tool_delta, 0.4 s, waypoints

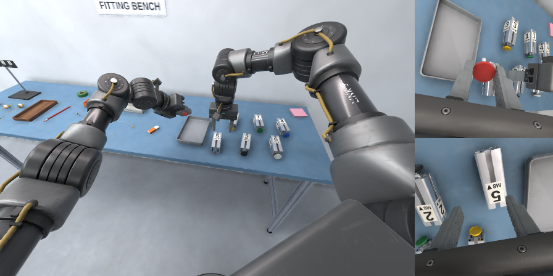R 65 476 562, 1 100 7, -99 0 15, 60. L -92 396 570, 50 69 53, 86 -45 -22, 29. Camera 1397, 0 69 72, 100 0 0

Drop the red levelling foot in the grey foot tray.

R497470471500500500500 L479474556535507532494
